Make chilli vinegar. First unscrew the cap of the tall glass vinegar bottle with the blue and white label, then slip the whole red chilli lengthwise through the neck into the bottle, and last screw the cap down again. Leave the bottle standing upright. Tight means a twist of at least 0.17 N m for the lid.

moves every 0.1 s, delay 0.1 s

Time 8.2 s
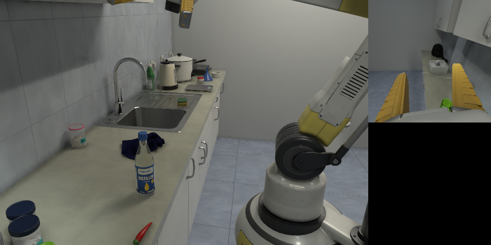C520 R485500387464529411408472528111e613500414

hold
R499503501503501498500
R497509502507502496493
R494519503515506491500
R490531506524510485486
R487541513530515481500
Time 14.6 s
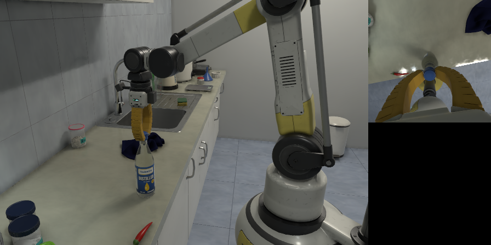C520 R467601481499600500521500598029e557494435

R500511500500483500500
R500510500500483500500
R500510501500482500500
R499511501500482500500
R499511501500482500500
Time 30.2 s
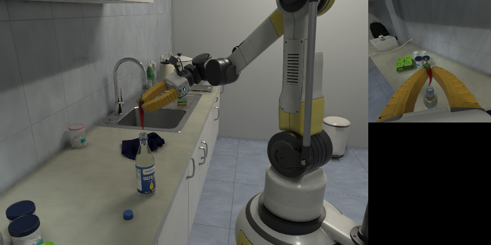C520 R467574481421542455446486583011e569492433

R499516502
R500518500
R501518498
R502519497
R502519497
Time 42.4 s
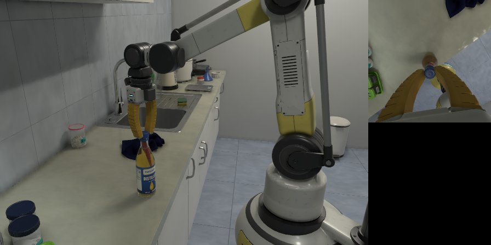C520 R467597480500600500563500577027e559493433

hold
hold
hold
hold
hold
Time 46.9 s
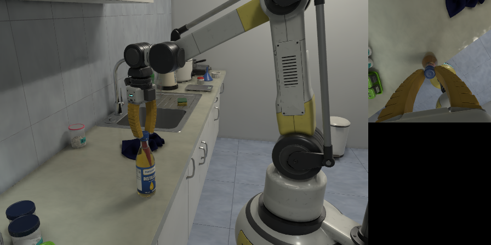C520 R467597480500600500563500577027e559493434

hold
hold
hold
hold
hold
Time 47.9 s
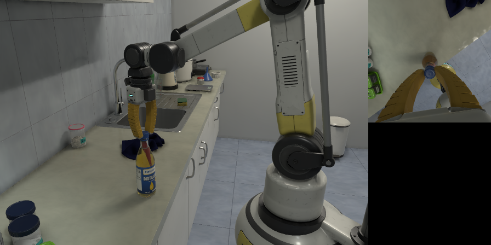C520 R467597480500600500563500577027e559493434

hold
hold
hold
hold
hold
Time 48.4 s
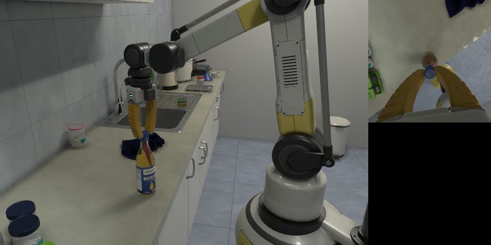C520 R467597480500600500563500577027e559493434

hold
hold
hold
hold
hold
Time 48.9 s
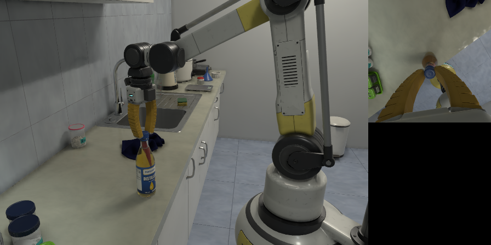C520 R467597480500600500563500577027e559493434

hold
hold
hold
hold
hold
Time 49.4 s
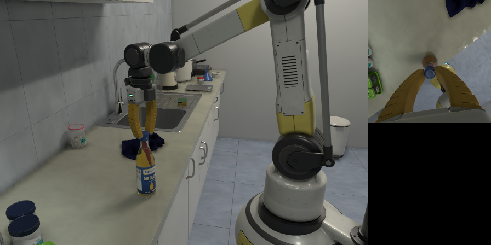C520 R467597480500600500563500577027e559493434

hold
hold
hold
hold
hold
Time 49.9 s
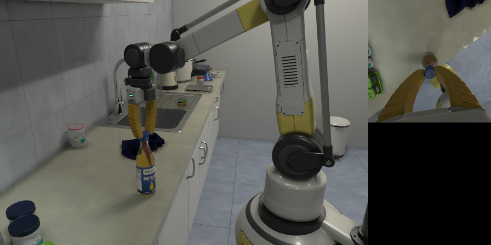C520 R467597480500600500563500577027e559493434

hold
hold
hold
hold
hold
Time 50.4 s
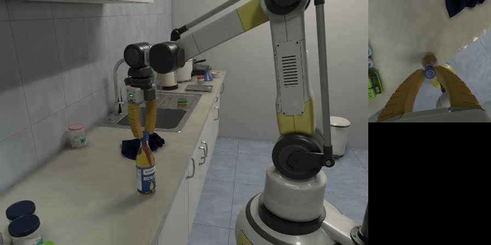C520 R467597480500600500563500577027e559493434

hold
hold
hold
hold
hold
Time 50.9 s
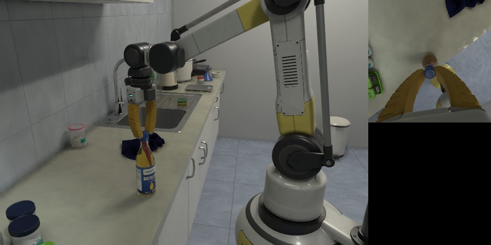C520 R467597480500600500563500577027e559493434

hold
hold
hold
R499504501500508500500
R498504501500516500500
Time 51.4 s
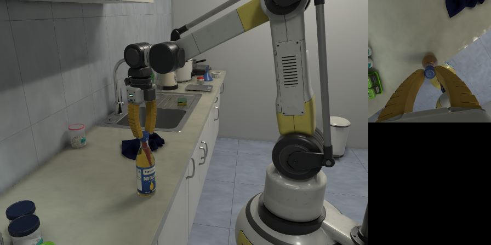C520 R467597480500600500565500576027e559493434

R498505501500526500500
R499504500500536500500
R500504500501545500500
R500504500501550500500
R500504500500552500500
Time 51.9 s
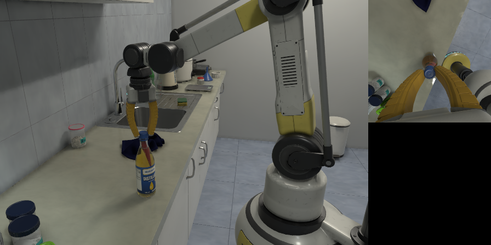C520 R467597480500600500597500524027e558493434

R500505500500553500500
R500504499500552500500
R500504499500554500500
R499505500500554500500
R499505500500553500500
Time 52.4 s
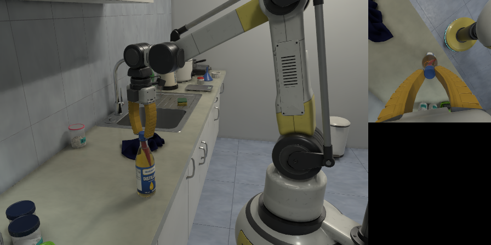C520 R467597480500600500573500432027e558493434

R500505500500552500500
R500505499500553500500
R499505499499553500500
R499505499499553500500
R499505500500554500500
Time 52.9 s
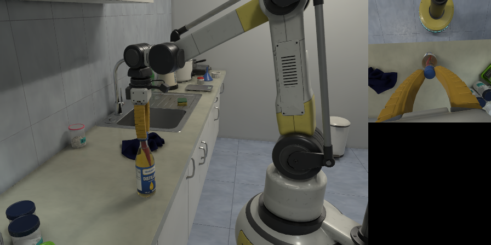C520 R467598480500600500484500401027e558493434

R499506500500553500500
R499508500499553500500
R499510500499553500500
R499512500500549500490
R499514500500546500500
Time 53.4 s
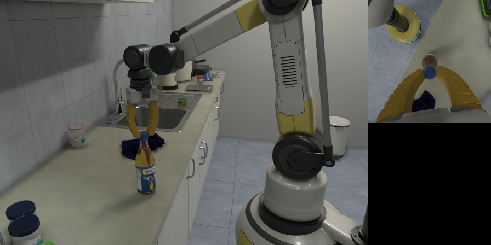C520 R467599480500600500409500458028e557494434

R499513500500544500500
R499512500500542500500
R500510500500540500500
R500509500500538500500
R500508500500537500500
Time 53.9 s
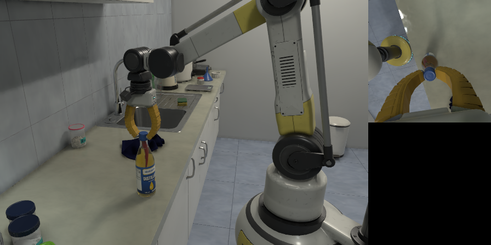C520 R467601480500600500406500533029e556494435

R500508500500536500500
R500508500500534500500
R499508500500533500500
R499508500500529501500
R499508500500523501500
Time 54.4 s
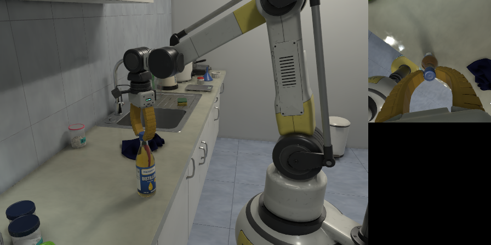C520 R467601480501600500442500582029e556494435

R499508500500517500500
R499507500500511500500
R499507500500506500500
hold
hold
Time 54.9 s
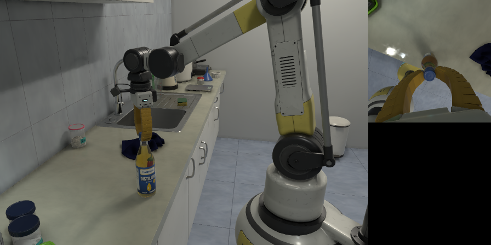C520 R467601480500600500461500592029e557494435

hold
hold
hold
hold
hold
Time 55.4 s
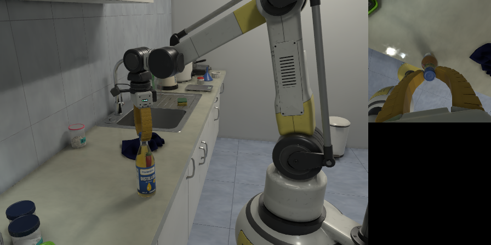C520 R467601480500600500461500592029e557494435

hold
hold
hold
hold
hold
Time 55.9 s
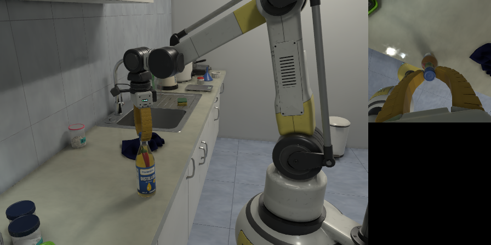C520 R467601480500600500461500592029e556494435

hold
hold
hold
hold
R499498501
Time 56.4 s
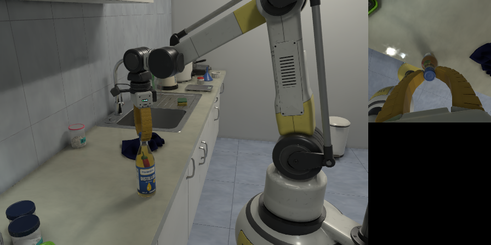C520 R467601480500600500461500592029e557494435

R500489501500501500513
R500492500
hold
hold
hold
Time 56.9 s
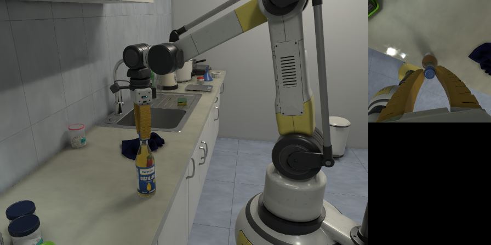C520 R467598480500600500462500592038e558494434

hold
R500499500500500500505
R500493500
R500486500500499501514
R504475498501497504500
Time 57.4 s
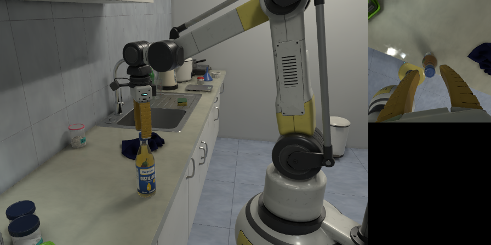C520 R467595480500600500462500592061e559493433

R509466496504495507515
R515463493508491512500
R518466491510488516505
R516473492509489514500
R511483495507493509500
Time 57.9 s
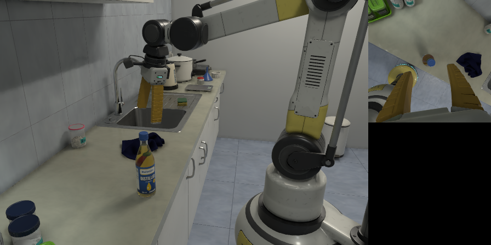C520 R474578477480598510450481585090e580492423

R503494499504496504500
hold
R500500500
hold
R500500500
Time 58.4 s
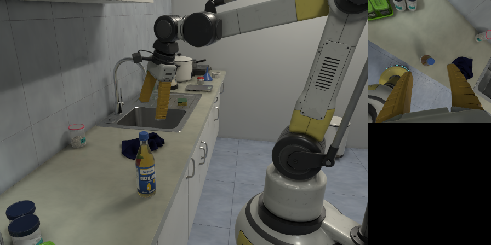C520 R475575477475596514447474581090e589493418

hold
hold
hold
hold
hold
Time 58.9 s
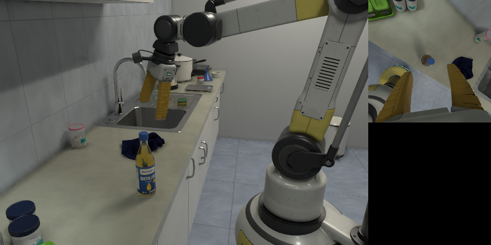C520 R475575477475596514447475581090e589493418

hold
hold
hold
hold
hold
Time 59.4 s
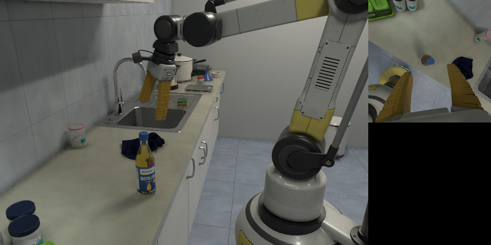C520 R475575477475596514447475581090e589493418

hold
hold
hold
hold
hold
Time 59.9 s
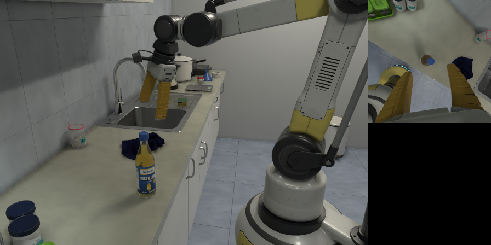C520 R475575477475596514447475581090e589493418

hold
hold
hold
hold
hold
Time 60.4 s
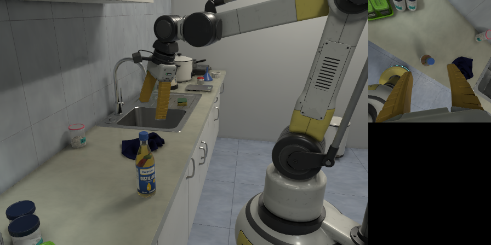C520 R475575477475596514447475581090e589493418

hold
hold
hold
hold
hold
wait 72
done
